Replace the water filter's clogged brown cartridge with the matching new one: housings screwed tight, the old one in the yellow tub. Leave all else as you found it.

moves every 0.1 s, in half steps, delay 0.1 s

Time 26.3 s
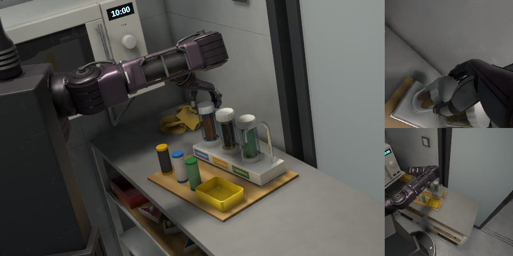C524 R479665654500600499586500551053t513506605i518572605m503571605r489568602l477569592e490600585

R498498499500460500500t500515499i500493500m500497500
R498498499500426500500t500515498i500491499m501495499r500498500l500498500
R498498499502398501500
R498500499501390503500
R498498499499394502500i500491500
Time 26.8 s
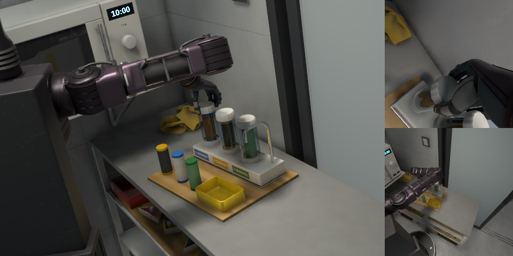C524 R479665654500600499550501587051t513508605i518572605m503571605r489566602l477567592e494602572

R498498499500402500500m500495500
R498498499500408500500
R498500499502412501500
R498500499500412500500
R500498500500408500500
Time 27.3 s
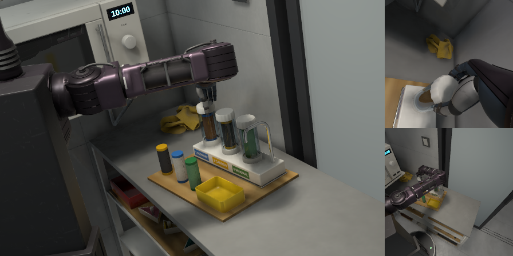C524 R479665654500600499468501595051t514508605i518572605m503571605r489566602l477567592e495602569

R497498501500404500500
R497498501500396500500
R496498501500390500500
R496498501499404502500t498514499e470504578
R496498499499432502500
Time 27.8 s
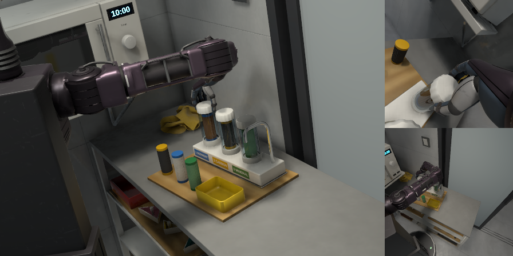C524 R479665654500600500412500548051t515508605i518572605m503571605r489566602l477567592e490603584

R496498499500454500500
R496498499498464499500
R496498499498466499500e481498538
R496500499498468499500
R494500498498466499500t497514498e478478541
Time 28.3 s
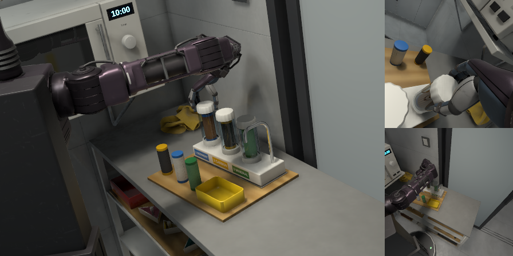C524 R479665654499600500401499514051t514508605i518572605m503571606r489566602l477567592e486604593

R496500499499474497500
R498498499499484497500
hold
Re496488507
hold
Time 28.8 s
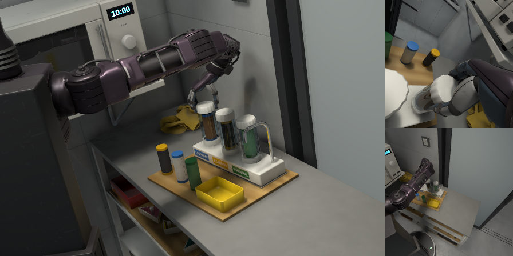C524 R479665654500600500400500499051t513508604i518572605m503571606r489566602l477567592e483601598

hold
hold
Rt499511499i500494499m500497499
R496498499499502497500t500504500i500498500m500499500
R496498499498504499500t500499500i500501500m500501500r500501500l500501500
R496498499500510500500t500497500i500503500m500503500r500504500l500504500
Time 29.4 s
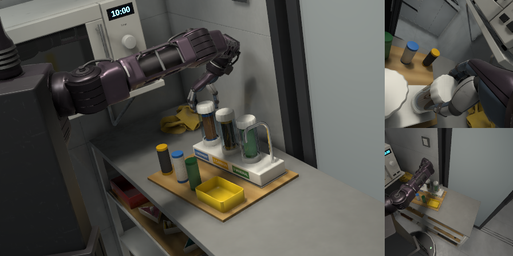C524 R479665654500600500400500501053t513507604i519573605m503572606r489566602l477567592e484600598

R496500499500540500500t500495500i500505500m500505500r500506500l500506500e527506456
R497500497499578497500t499494500i499505500m500505500r500510500l500510499
R499498496501602498500i499502500
R499496496502612501500t500499500
R499496497502606501500
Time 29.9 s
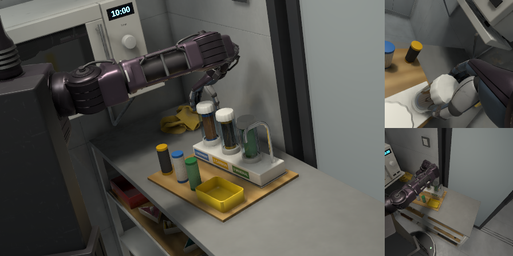C524 R480665654501600499418501557064t513500604i518577605m503577605r489577602l476579590e492600581

R496498499500602500500t500501500
R496498501500594500500
R496500499502590501500
R496500499502586501500
R496498499500588500500
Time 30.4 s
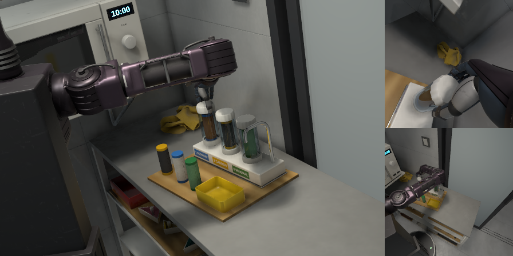C524 R479665654500600499488501599063t513501604i518577605m503577605r489577602l476579590e495601569

R497498501500592500500
R499498502501600498500
R499498502503608499500
R499498502503612499500e485498565
R499498502501614498500
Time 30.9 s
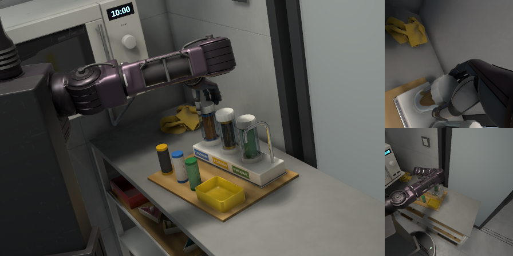C524 R479665654499600500559500581063t513501604i518577605m503577605r489577602l476579590e493600576

R499500502501592498500
R499498502501552498500
hold
R499498496498504499500
hold
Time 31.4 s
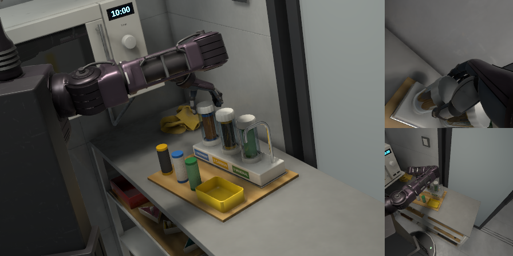C524 R479665654500600500587500550063t513501604i518577605m503577605r489577602l476579590e490600585

hold
R497498501500498500500t500505500i500495500m500495500r500495500l500496501
Rl500491501
R498498499500496500500t500505500i500495500m500495500r500495500
R498500499t500505500i500495500m500495500r500495500
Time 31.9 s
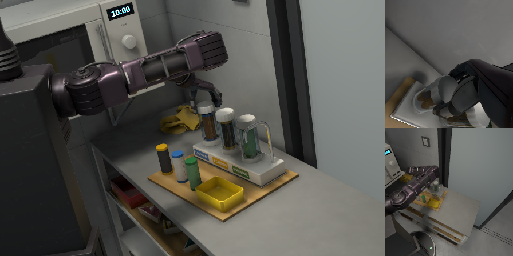C524 R479665654500600500586500551054t513506604i518572605m503572606r489572602l477570592e490600585

R498500499500496500500t500505500i500499500m500495500
R498500499500490500500t500504500i500498500m500499499r500496500l500499500
R498498499500460500500t500510500i500495500m500499499
R498498499500426500500t500515499i500492500m500497499
R499498497500398500500t500515499i500492500e523508423
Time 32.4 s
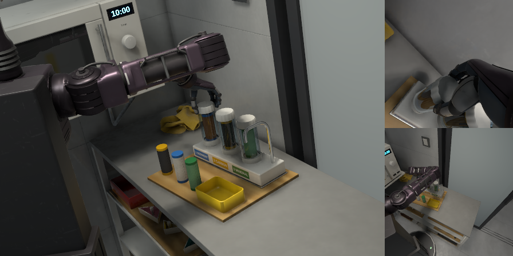C524 R479665654500600499571501570051t513507605i518571605m503571605r489567602l477569591e492601579

R499498497502390501500t500516499i500491500m501495500r500498500l500498500
R500500500501394503500
R500500500499404502500
R500500500500408500500m500494499
R500500500502412501500
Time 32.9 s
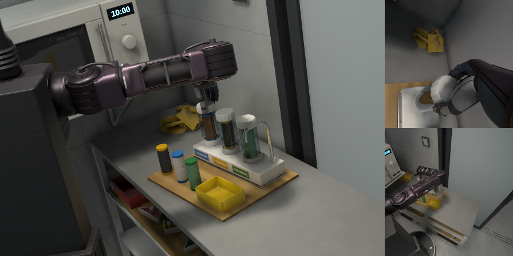C524 R479665654500600499495501600051t513508605i518571606m503571605r489566602l476567591e495602568

R500500500502412501500
R499500502500408500500
R497500501500404500500
R497500501499398502500
R497498501499392502500
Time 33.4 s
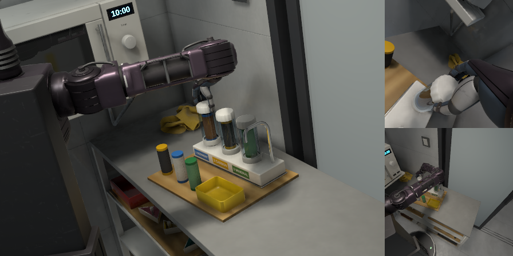C524 R479664654501600500422501562050t514508605i518572606m503571605r489566602l476567591e493602576

R497498501499404502500t497515498i499490499
R496498501499434502500
R496498501499458502500e481500544
R496498501499466502500
R497498501500468500500
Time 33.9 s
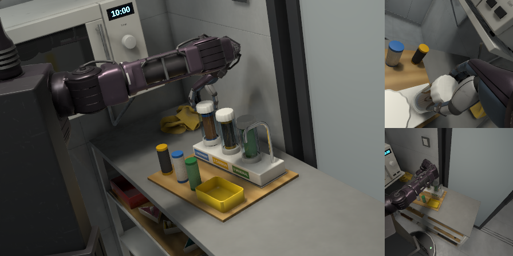C524 R479664654500600500402499521050t514508605i518571605m503571605r489566602l476567591e488603590

R496500501498468499500e480496540
R493500502498468499500
R495498503498474499500
R497498501
R497498501500494500500
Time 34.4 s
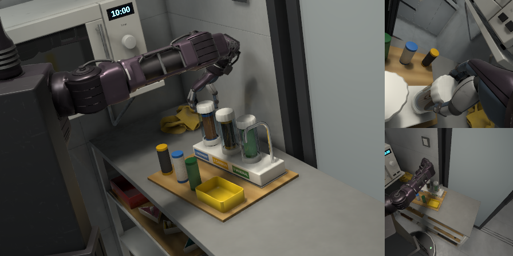C524 R479664654500600500400500500050t514508605i518571605m503571605r489565602l476567591e484601597

hold
hold
R497498501498502499500t497512499i500493500m501496500
Rt499505500i500497500m500499500
R496498501500504500500t500499500i500501500m500501500r500501500l500501500
R496500501500510500500t500497500i500503500m500503500r500503500l500503500
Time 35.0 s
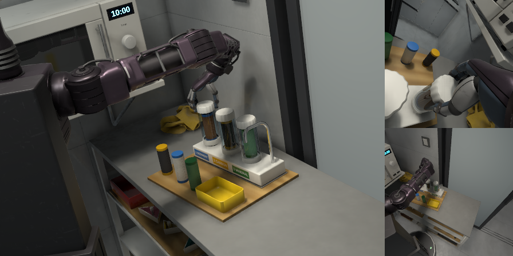C524 R479664654500600500400500500052t514507605i518572605m503572605r489566602l476567591e484601597

R496500501498542499500t500495500i499505500m500504500r500506500l500506500
R498500499498578499500t499494500i499505500m500505500r500511500l501509499
R499498497500602500500t499496500i500503500m500503500
R497496495502610501500t499499500l501503500
R497496497500606500500
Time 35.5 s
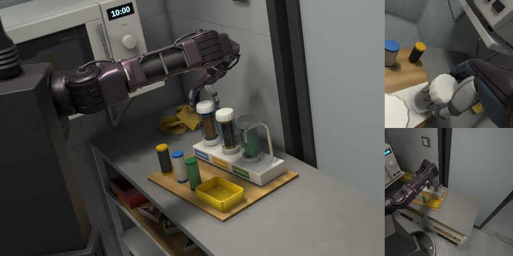C524 R480665654501600499418501557064t513501605i518577605m503577605r489577602l477577591e492600581

R495498496500600500500l500501500
R496498499502594501500l500502499
R496498501502590501500
R496498499502586501500
R496500499500588500500
